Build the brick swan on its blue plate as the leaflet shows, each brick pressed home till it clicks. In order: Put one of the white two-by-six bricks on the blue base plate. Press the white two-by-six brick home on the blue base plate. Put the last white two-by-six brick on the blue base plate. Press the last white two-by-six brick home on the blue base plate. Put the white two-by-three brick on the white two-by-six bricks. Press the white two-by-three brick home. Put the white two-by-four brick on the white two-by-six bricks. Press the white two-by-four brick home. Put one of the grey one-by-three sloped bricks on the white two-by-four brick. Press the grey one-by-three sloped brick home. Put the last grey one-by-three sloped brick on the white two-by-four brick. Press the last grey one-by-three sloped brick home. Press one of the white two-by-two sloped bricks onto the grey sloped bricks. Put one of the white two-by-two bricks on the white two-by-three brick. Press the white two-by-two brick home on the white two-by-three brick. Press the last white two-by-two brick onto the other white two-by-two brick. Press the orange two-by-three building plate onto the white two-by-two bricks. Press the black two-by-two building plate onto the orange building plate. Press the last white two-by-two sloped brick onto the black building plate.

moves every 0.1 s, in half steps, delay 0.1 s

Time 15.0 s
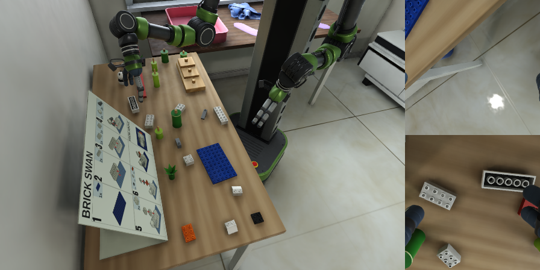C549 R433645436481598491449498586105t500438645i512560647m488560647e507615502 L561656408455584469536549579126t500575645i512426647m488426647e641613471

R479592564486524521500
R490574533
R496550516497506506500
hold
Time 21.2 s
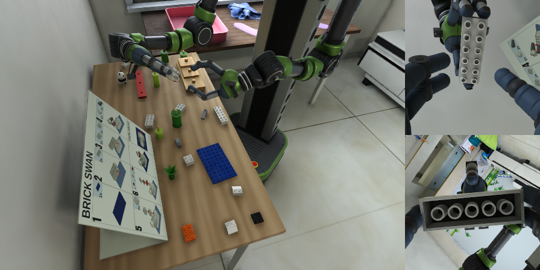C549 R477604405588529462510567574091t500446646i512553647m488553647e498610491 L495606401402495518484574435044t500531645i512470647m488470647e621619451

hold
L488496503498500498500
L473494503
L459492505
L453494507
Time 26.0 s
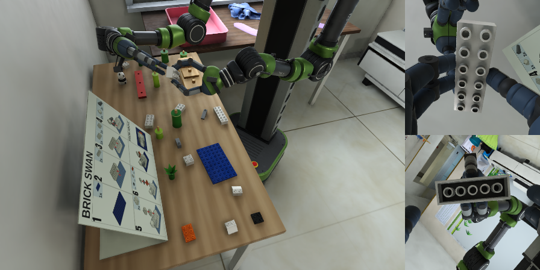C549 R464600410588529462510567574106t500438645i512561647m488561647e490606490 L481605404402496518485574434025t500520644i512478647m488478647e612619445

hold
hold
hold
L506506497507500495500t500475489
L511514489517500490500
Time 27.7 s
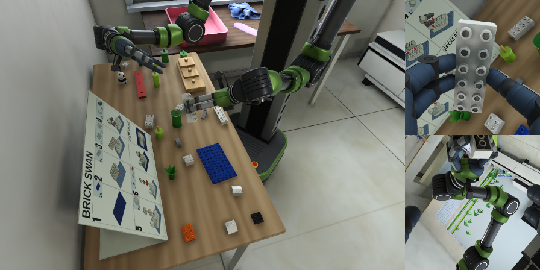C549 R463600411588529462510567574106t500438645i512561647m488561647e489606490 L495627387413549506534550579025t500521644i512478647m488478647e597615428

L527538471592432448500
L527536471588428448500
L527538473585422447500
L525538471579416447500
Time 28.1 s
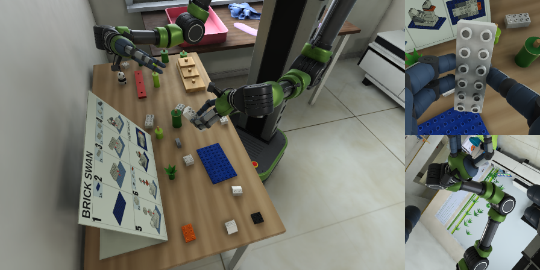C549 R463600411588529462510567574106t500438645i512561647m488561647e489606490 L500634382430571505502495600025t500521644i512478647m488478647e596613424

L525540473573410446500
L525540471565406445500
L527542471556400446500
L525544471548396447500
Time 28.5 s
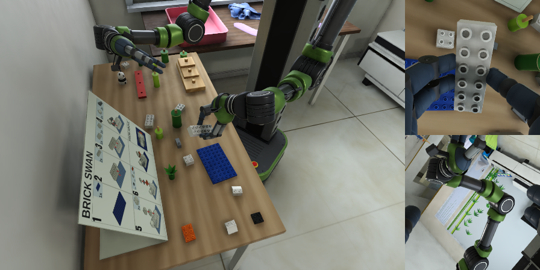C549 R464600411588529462510567574106t500438645i512561647m488561647e489606490 L504642376453588505446467577025t500521644i512478647m488478647e596613424

L525546471540392448500
L525550471534388450500
L525556471524386450500
L525562471515386453500
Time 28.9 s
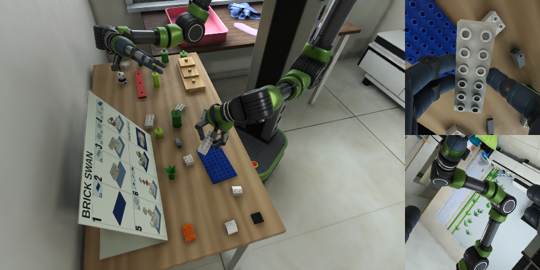C549 R464600411588529462510567574106t500438645i512561647m488561647e489606490 L509651371480598504404479521025t500521644i512478647m488478647e597614427

L523566474507396460500
L519566478500410468500
L514558487497440477500
L507544495497466488500
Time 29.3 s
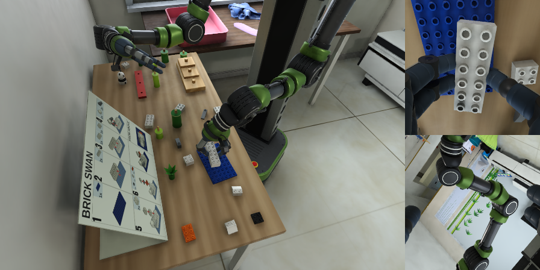C549 R463600411588529462510567574106t500438645i512561647m488561647e489606490 L512662367499600501405500468025t500521644i512478647m488478647e595614428

L504526498
hold
Lt500476490i500526489m500526489
L504500502
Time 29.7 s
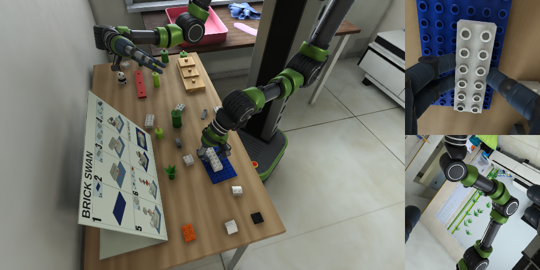C549 R463600411588529462510567574106t500438645i512561647m488561647e489606490 L513665367501600501408502462025t500521644i512479647m488478647e595614429

hold
hold
L500504500500498496500
L500512500501498494500
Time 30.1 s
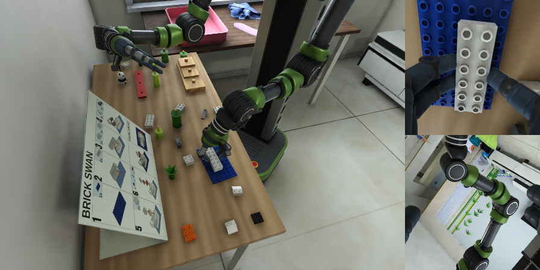C549 R464600411588529462510567574106t500438645i512561647m488561647e489606490 L513665367502600501408502462025t500521644i512479646m488479646e595614429

L500516500501498494500
L500516500
L500516500
L502514500
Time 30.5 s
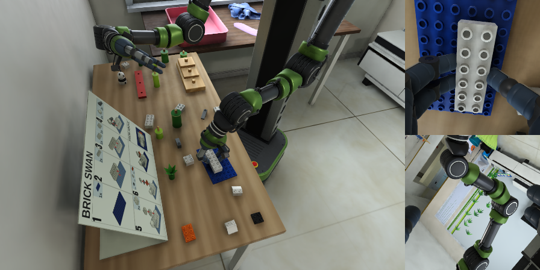C549 R463600411588529462510567574106t500438645i512561647m488561647e489606490 L513668367504600501408505461025t500521644i512479646m488479646e593614428

hold
hold
R502498500
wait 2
L502500502
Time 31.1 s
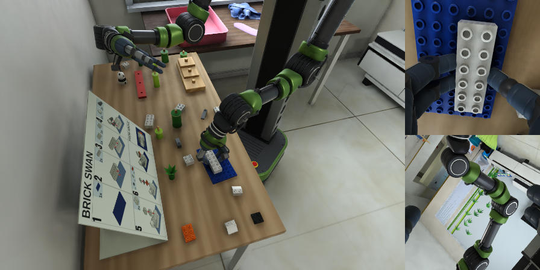C549 R464600411588529462510567574106t500438645i512561647m488561647e489606490 L513669367504600501408504461025t500521644i512479646m488479646e593614428

L500498502
L500500502
L500504502
hold
hold
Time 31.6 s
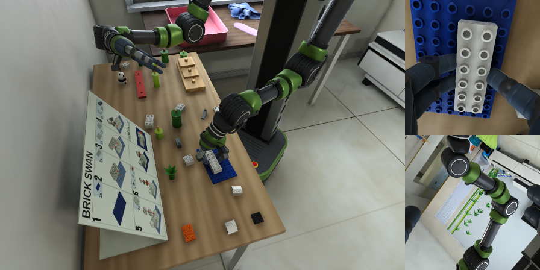C549 R464600411588529462510567574106t500438645i512561647m488561647e489606490 L512669367504600501408505461025t500521644i512479646m488479646e593614428

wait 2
Lt500487496i500513496m500513496
L502500502500500502500t500501500i500501500m500501500
L502498502t500502500i500499500m500499500
L502494502t500502500i500497500m500497500
L502480500t500503500i500496500m500496500
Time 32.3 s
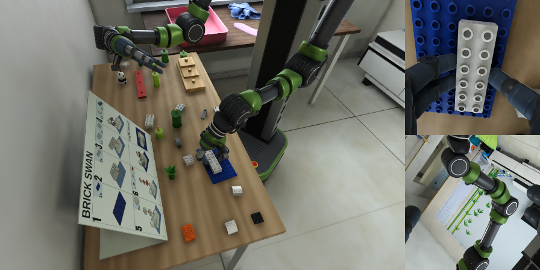C549 R464600411588529462510567574106t500438645i512561647m488561647e489606490 L512669367504600501408504461029t500524645i512478647m488477647e593614428

L498468500t500505500i500494500m500494500
L479470490500500504500t500505500
L460482481499502508500t500503501m500497500
L462498482
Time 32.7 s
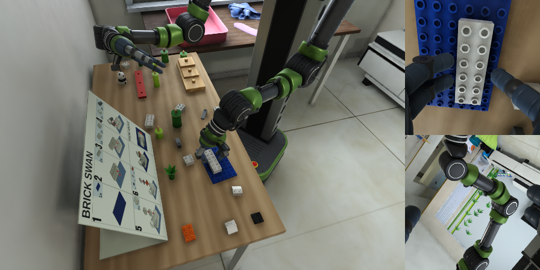C549 R464600411588529462510567574106t500438645i512561647m488561647e489606490 L510665366503600501408503461039t500529645i512472647m488472647e591613427

L477508489
L494514497
L504520502500500500500t500501500
L507528505i500502500
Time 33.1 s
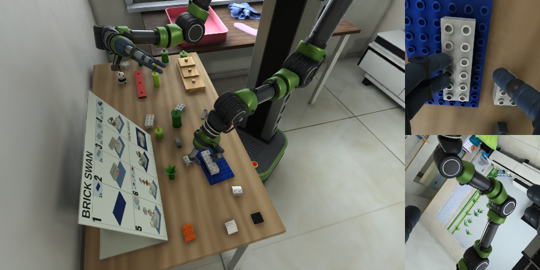C549 R464600411588529462510567574106t500438645i512561647m488561647e489606490 L506665364501600501408501462042t500529646i512470646m488470646e589612425

L507532505
L506534505500500500500
L506534505i500503501m500502501
L506534505i500503502m500503501
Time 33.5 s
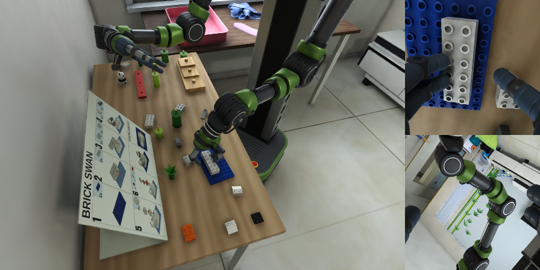C549 R464600411588529462510567574106t500438645i512561647m488561647e489606490 L507666364502600501408502462043t500530646i512470645m488470645e589611425

Lm500503502
Li500503503
hold
Li500504503
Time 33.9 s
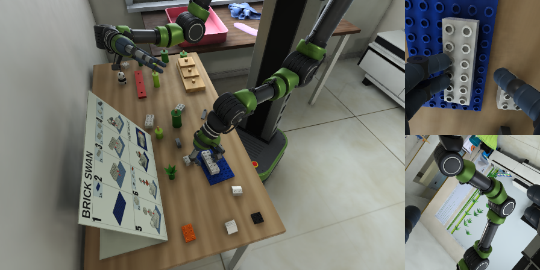C549 R464600411588529462510567574106t500438645i512561647m488561647e489606490 L507666364503600501408503462043t500530646i512470646m488471646e588611424

Lm500503503
L504536504
L506540505i500504503
L506544505
hold
L506546505m500503502
hold
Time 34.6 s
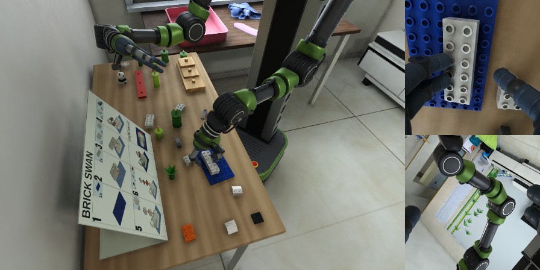C549 R464600412588529462510567573106t500438645i512561647m488561647e489606490 L507666364503600501408503461042t500530646i512471646m488471646e588611424

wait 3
Li500504503
hold
hold
L507530505501500508500
L507514505499500512500
L507502505
L504494504499500512500
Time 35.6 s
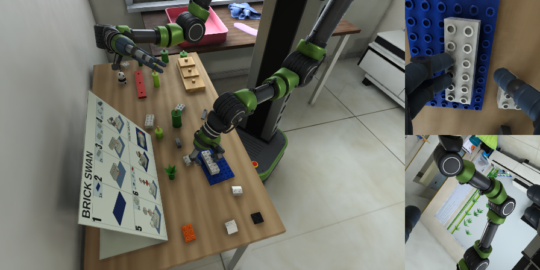C549 R464600411588529462510567574106t500438645i512561647m488561647e489606490 L507666364502600501408502461041t500530646i512472647m488472647e590612425

L498494500
L490496497i500502500m500501500
L485498494m500500499
L485498494i500501499m500499499
